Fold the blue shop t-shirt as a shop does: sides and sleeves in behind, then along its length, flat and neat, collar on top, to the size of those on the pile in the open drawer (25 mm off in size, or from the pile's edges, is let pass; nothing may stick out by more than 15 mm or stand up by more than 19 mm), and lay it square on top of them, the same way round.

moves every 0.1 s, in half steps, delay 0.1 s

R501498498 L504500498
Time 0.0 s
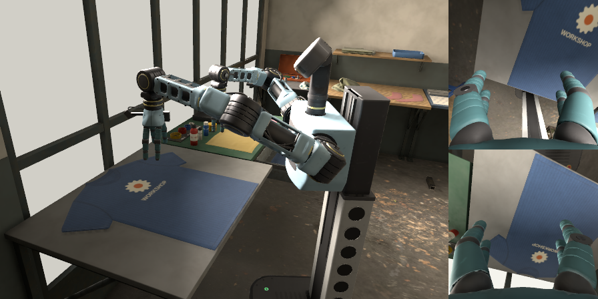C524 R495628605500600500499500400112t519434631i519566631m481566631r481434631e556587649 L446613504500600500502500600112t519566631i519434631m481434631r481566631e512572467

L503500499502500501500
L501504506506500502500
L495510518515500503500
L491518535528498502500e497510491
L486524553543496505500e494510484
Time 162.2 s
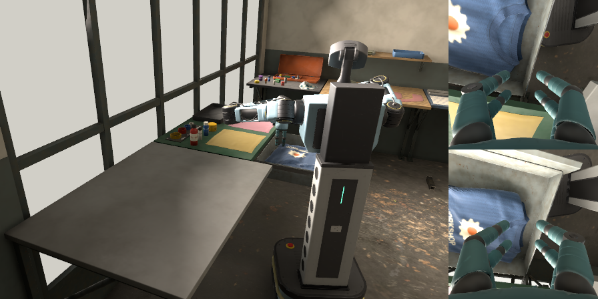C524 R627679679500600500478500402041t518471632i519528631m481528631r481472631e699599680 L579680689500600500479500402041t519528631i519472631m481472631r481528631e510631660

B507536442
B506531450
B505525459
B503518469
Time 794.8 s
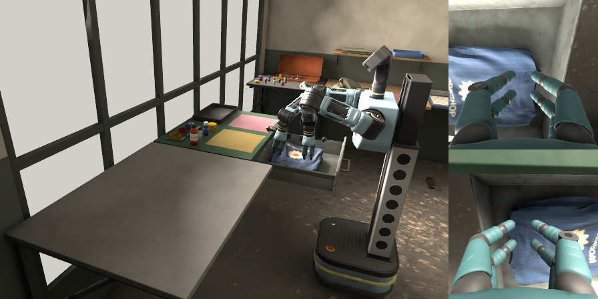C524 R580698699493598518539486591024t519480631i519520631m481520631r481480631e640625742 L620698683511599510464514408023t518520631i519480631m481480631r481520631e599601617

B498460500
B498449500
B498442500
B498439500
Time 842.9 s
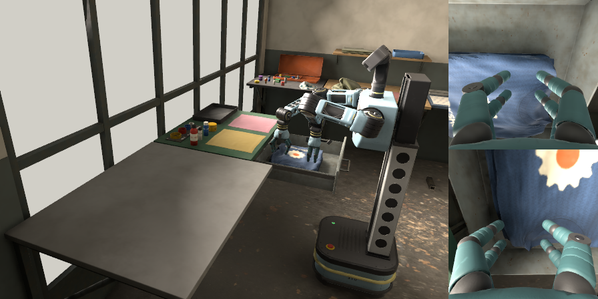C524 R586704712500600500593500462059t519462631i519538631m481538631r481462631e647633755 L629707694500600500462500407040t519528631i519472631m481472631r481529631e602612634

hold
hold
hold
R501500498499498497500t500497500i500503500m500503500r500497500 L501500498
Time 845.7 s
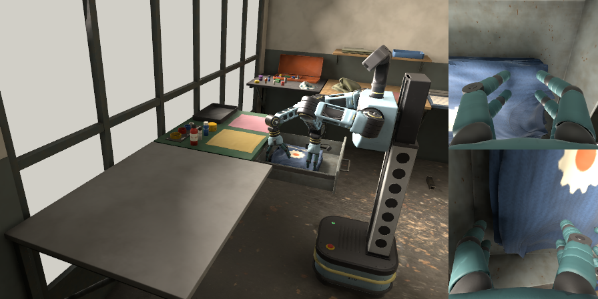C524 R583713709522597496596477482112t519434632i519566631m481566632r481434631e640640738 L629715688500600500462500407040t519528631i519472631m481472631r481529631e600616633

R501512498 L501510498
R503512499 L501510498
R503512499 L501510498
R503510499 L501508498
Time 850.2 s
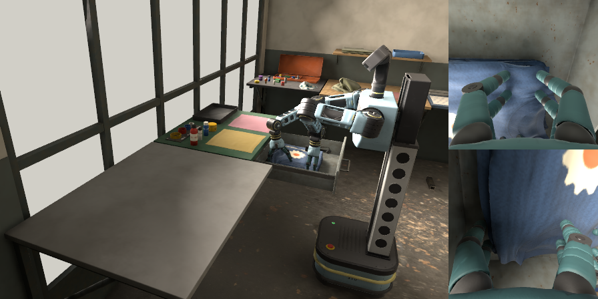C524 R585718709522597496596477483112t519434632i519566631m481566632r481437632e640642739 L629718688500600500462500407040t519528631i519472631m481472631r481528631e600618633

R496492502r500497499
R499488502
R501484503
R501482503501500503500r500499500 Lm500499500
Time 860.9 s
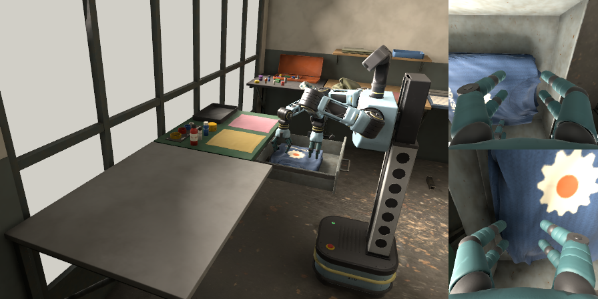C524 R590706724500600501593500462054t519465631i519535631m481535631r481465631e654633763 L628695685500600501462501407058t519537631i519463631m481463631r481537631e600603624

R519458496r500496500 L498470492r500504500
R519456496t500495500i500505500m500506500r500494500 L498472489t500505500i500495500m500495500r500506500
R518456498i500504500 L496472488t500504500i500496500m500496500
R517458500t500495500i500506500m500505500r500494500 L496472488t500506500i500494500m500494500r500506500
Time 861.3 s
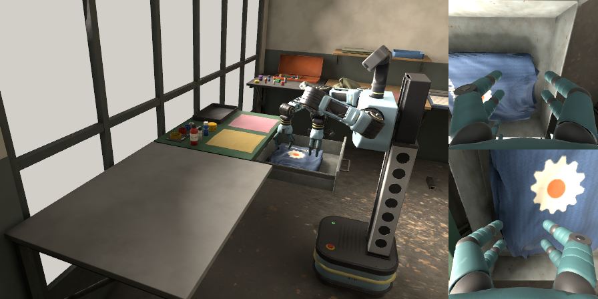C524 R593699723500600501593501462064t519459631i519540631m481540631r481460631e656630765 L628690683500600501462501407069t518542631i519458631m481458631r481542631e600601621

R516458501m500504500 L495472487
R514458500t500495500i500506500m500505500r500495500 L495472487t500505500i500494500m500494500r500506500
R514458500m500504500r500496500e507478507 L496474485
R513458502t500495500i500505500m500506500r500494500e506478506 L494474484t500505500i500494500m500494500r500506500
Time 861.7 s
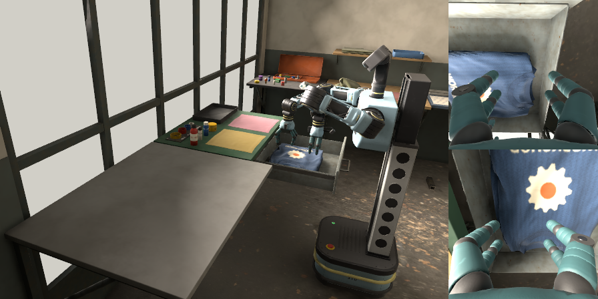C524 R595693723500600501593501462076t519454631i519546631m481545632r481455631e658627767 L627686682500600501462501407081t518548631i519452631m481452631r481548631e599599617

R512458503t500496500i500504500e506478509 L492474483i500496500
R512460503t500495500i500505500m500506500r500495500 L492476483t500505500i500495500m500495500r500505500
R511462502t500496500i500504500r500496500 L494476484t500504500
R511464502t500495500i500506500m500506499r500494500 L493478486t500505500i500495500m500495500r500505500
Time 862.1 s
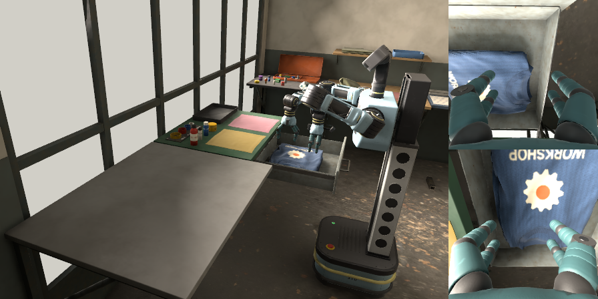C524 R597686724500600501593500462086t519449631i519551631m481551632r481449631e659624768 L626682679500600501462501407091t518554631i519447631m481446632r481553632e599597613

R509466501t500496500 L493480486
R509466501t500495500i500505500m500505500r500495500 L493480486
R508470503t500497500 L493482486
R508472503m500502500 L495484487
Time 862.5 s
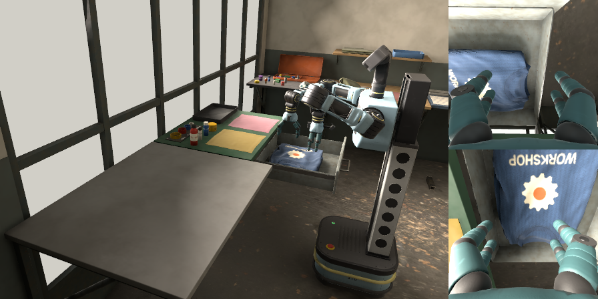C524 R598681724500600501593500462097t519443631i519556631m481557631r481443631e660622769 L624679677500600501462501407099t518558631i519443631m481442632r481558632e599596610

R508474503 L495486487
R508478503 L495488489
R504484501 L497490491
L499494494
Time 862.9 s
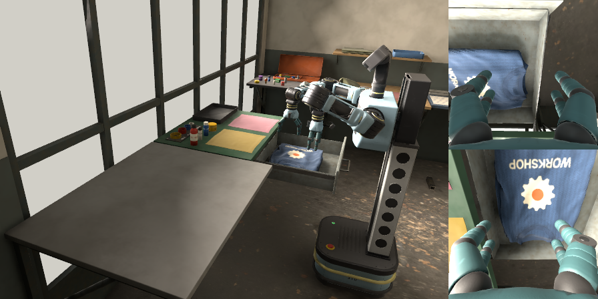C524 R599677725500600501593500462099t519442631i519558631m481558631r481442631e661621769 L623677675500600501462501407100t518558631i519442631m481442632r481558632e599595607

hold
hold
hold
B497500500
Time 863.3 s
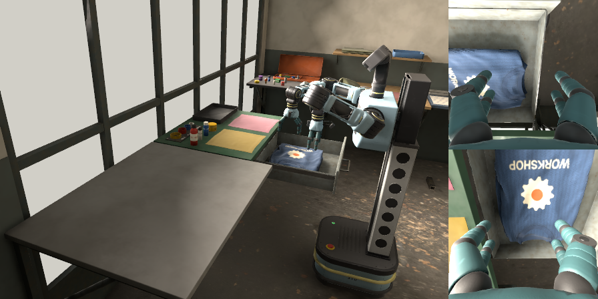C524 R599676725500600501593500462099t519442631i519558631m481558631r481442631e661620769 L623676675500600501462501407100t518558631i519442631m481442632r481558632e600595607

B490500500
B478501500
B467501500
B456501500
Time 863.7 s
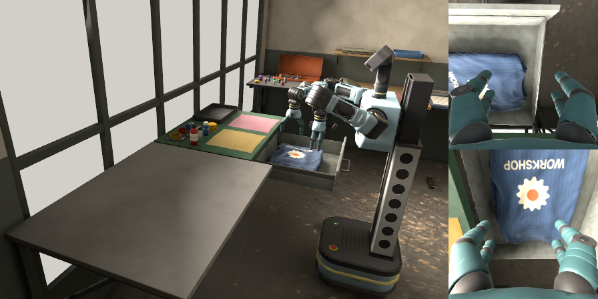C524 R606677722500600500593500462099t519442631i519558631m481558631r481442631e669620766 L630677672500600500462501407100t518558631i519442631m481442632r481558632e607595604

B448502500
B441502500
B437502500
B434502501
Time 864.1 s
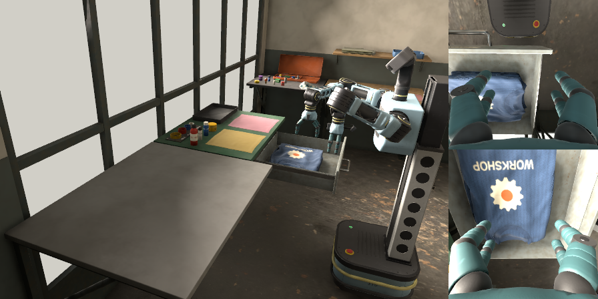C524 R629676713500600501593500462099t519442631i519558631m481558631r481442631e692620757 L653676663500600501462501407100t518558631i519442631m481442632r481558632e630595595

B433502501
B435502500
B439502500
B445502500
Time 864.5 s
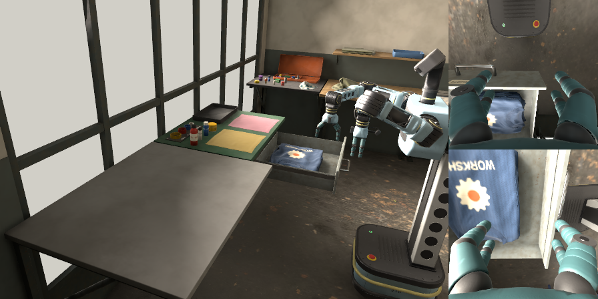C524 R656676702500600501593500462099t519442631i519558631m481558631r481442631e717620747 L680676652500600501462500407100t518558631i519442631m481442632r481558632e656595584

B452502500
B462502500
B472501500
B483500500
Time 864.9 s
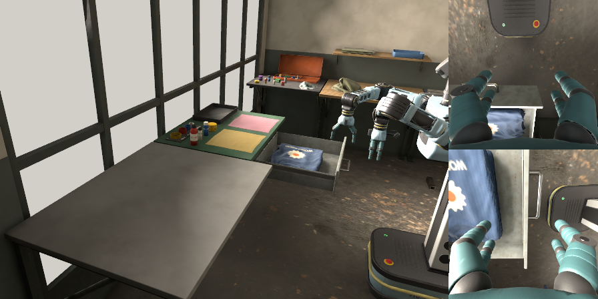C524 R671676695500600501593500462099t519442631i519558631m481558631r481442631e733621740 L696676645500600501462501407100t518558631i519442631m481442632r481558632e672595577

hold
hold
hold
hold
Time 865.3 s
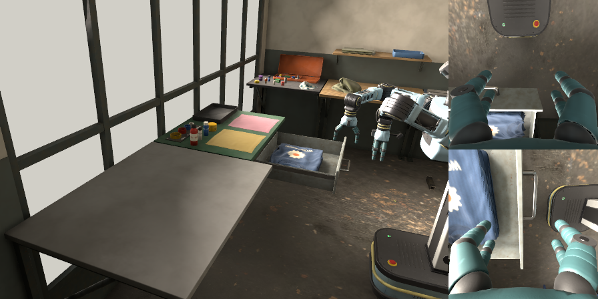C524 R672677696500600500593500462099t519442631i519558631m481558631r481442631e735621740 L696677645500600500463500407100t518558631i519442631m481442632r481558632e673595577

hold
hold
hold
hold
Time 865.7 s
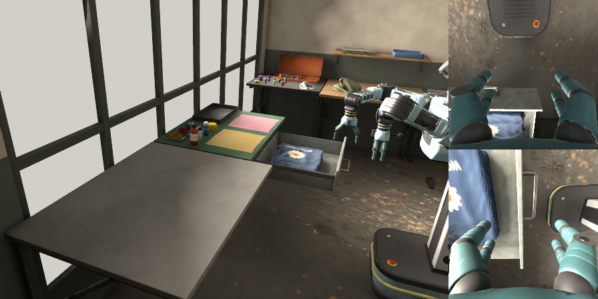C524 R673676695500600501593500462099t519442631i519558631m481558631r481442631e735620740 L697676645500600501462501407100t518558631i519442631m481442632r481558632e673595577

hold
hold
hold
hold
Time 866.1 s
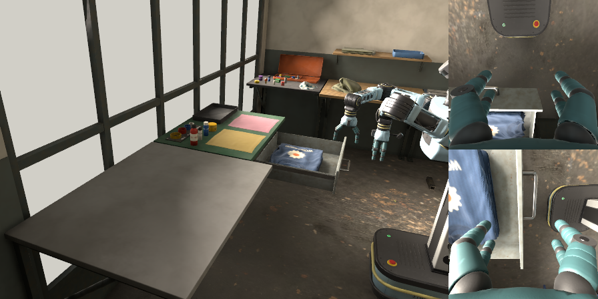C524 R673676695500600501593500462099t519442631i519558631m481558631r481442631e735620740 L697676645500600501462501407100t518558631i519442631m481442632r481558632e673595577

hold
hold
hold
hold
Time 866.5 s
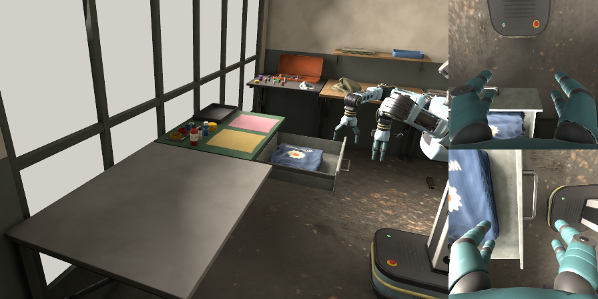C524 R673676695500600501593500462099t519442631i519558631m481558631r481442631e735620740 L697676645500600501462501407100t518558631i519442631m481442632r481558632e673595577

done
